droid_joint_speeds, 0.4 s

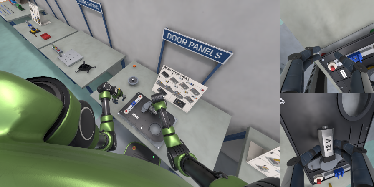R joints -35 10 88 -17 -80 -125, 460 54 95, -23 16 -96, -92 28 27, 32, tips 0 -25 144, 12 25 146, -12 25 146. L joints 32 -4 108 40 -96 104, 422 353 124, 0 -1 -100, 63 -78 0, 36, tips 0 27 145, 12 -26 147, -12 -26 147. Torso joints 788. Base. Camera 96 26 930, 49 19 -85, 37 -93 0

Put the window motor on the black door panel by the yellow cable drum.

[0.01, 0.00, 0.13, 0.01, -0.13, -0.05, 0.69, 0.000, -0.007, 0.000, 0.000, 0.007, 0.001, 0.000, 0.007, 0.000, 0.00, 0.59, -0.87, -0.11, 0.53, 0.21, 0.71, 0.000, 0.000, 0.000, 0.000, 0.000, 0.000, 0.000, 0.000, 0.000, 0.000, 0.000, 0.000, 0.000]
